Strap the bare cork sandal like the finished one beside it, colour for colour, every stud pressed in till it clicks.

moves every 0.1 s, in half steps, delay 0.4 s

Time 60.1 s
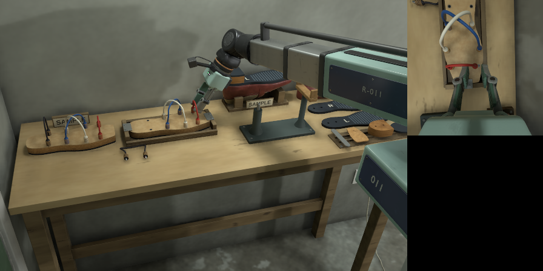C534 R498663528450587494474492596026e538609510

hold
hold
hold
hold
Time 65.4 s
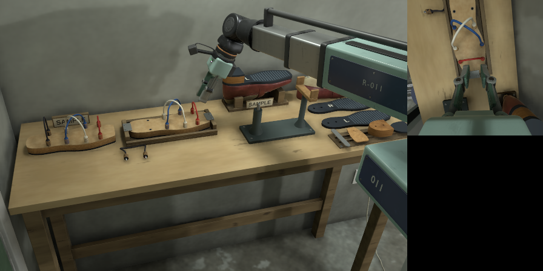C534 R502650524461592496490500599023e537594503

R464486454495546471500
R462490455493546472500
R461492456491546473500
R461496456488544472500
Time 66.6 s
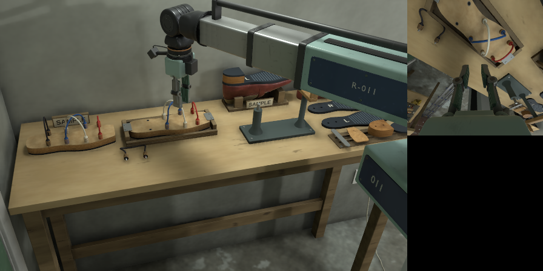C534 R486645502506600496558500582026e499587488

R456528468476544482500
R456532468474544483500
R455534471473544486500
R455538471472544488500
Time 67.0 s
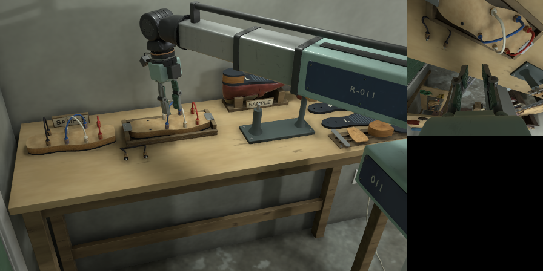C534 R479647497515597483576500566029e488591491

R456542472472544488500
R457548474472542491500
R458552476474538492500
R462558478478532494500
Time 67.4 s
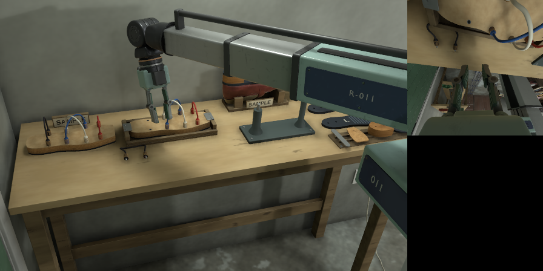C534 R472652492518592466589500546029e480598496

R468554481
R477548488
R486534492
R494522497500502500500
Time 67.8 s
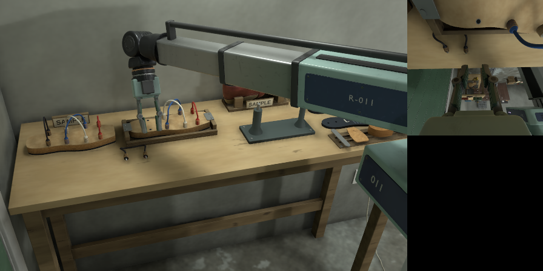C534 R466660488513585450597500525029e477609501

hold
hold
R500502500
hold
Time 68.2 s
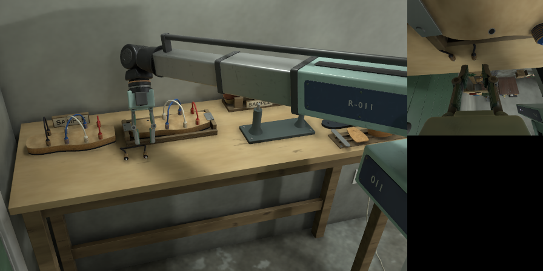C534 R462667486511583445598500519029e475615501

hold
R502518499
R502534499
R502542499500498500500
R500538500
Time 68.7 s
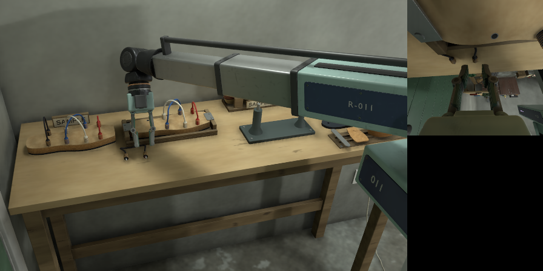C534 R462668486510583445598500518029e475616501

R500526500
hold
hold
R500504500500500500490
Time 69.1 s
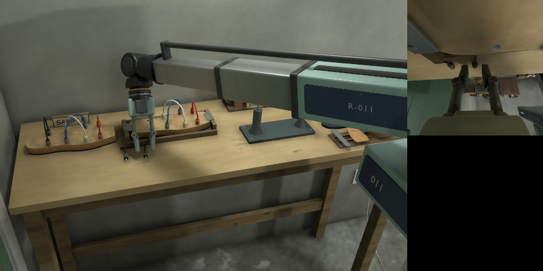C534 R462673486511583445598500519029e475620501

R500504500500500500490
R500504500500500500490
R500504500500500500477
hold
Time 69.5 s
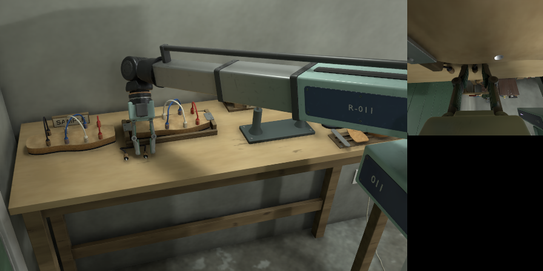C534 R462674486511583445598500519029e474621501

hold
R499504498
hold
hold
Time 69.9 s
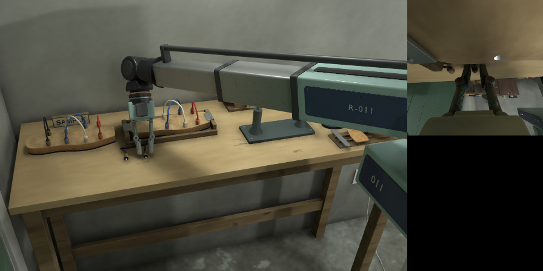C534 R462674486511583445598500519014e475622501

hold
R500486488
R503472473
R507464440
R510466413502502499500
R507472408508506502500
R503474422515510503500
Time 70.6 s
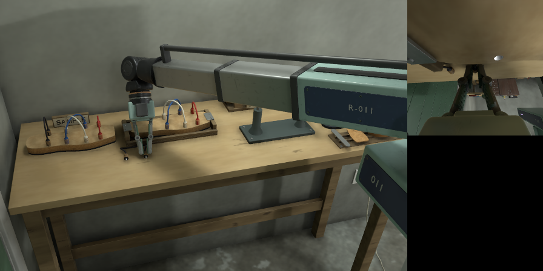C534 R462674485511583445598500519011e475620500

R502474452525518504500
R500476479534522506500
R499480498540526505500
R498480508543528503500
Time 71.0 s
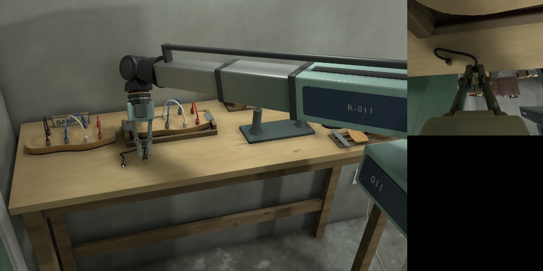C534 R463669473510584447598500518011e477615486

R497480515545528502500
R496480516546528499500
R495480519545528497500
R496480521545528497500
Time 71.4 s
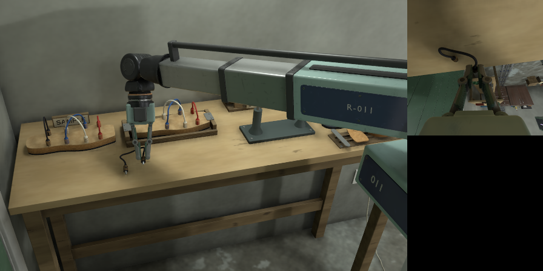C534 R463665469503592462600500506011e482607475

R495480524544528496500
R493478525544528493500
R493478527543528491500
R493478527544528488500
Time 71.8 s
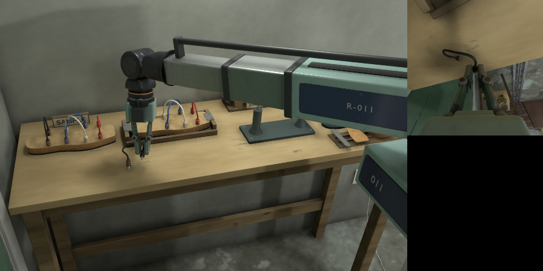C534 R463662472499599484600499491011e484602466

R494480529544528488500
R493480532543528487500
R492480535542528485500
R491478536541528483500
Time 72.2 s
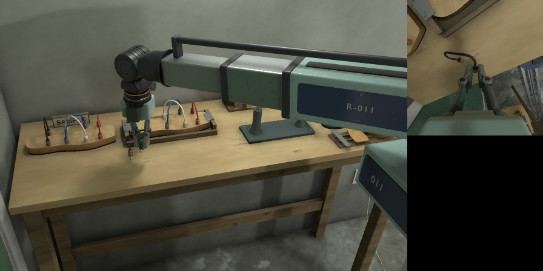C534 R462659476502600508597500476011e481599458

R490478538540528481500
R491478540541528479500
R490478543540528477500
R491480544539528475500
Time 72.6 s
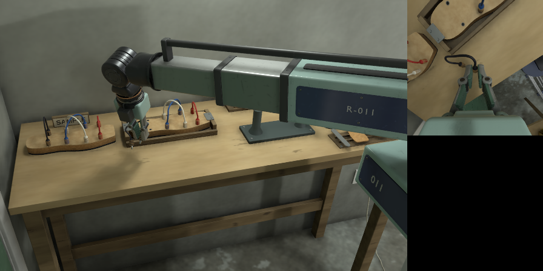C534 R461656481512595529592500461011e475599452

R490480547537528476500
R491480549536528474500
R491480552535528473500
R493480555534528471500
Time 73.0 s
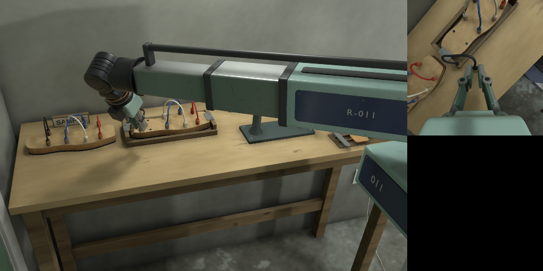C534 R459652487528585545585500448011e464601451

R495480559529526474500
R499482563523520480500
R504490558515514487500
R508498549
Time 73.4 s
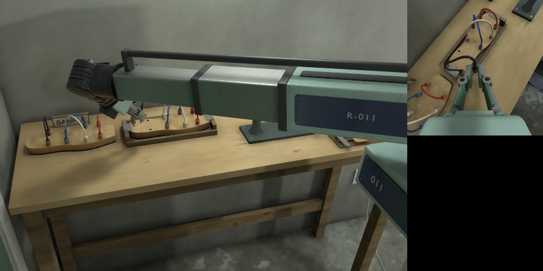C534 R458649495547570555576500435011e453607454

R507504533502502496500
R506506518
hold
hold
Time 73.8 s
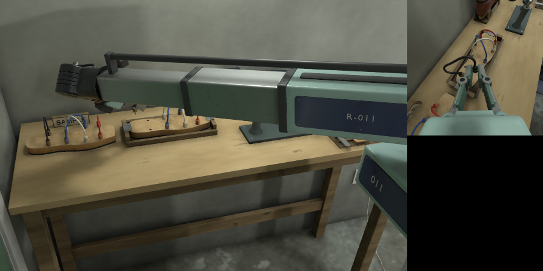C534 R458647504559557556569500427011e446610462

R500502500
R500502500
hold
hold
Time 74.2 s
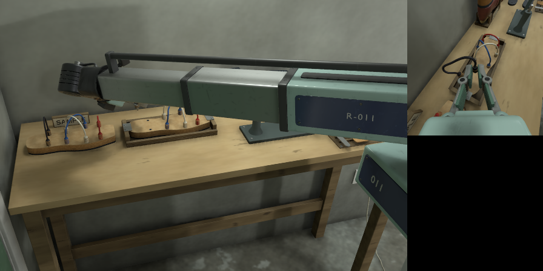C534 R459648507560556557568500427011e446611464

hold
R498526501
R497550502
R495562503
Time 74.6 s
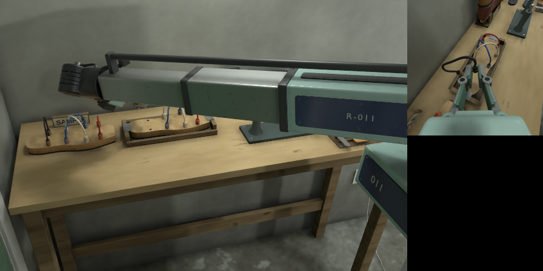C534 R459648507560556557569500427011e447612464

R495556503
R498548501
R499542498
R504534495
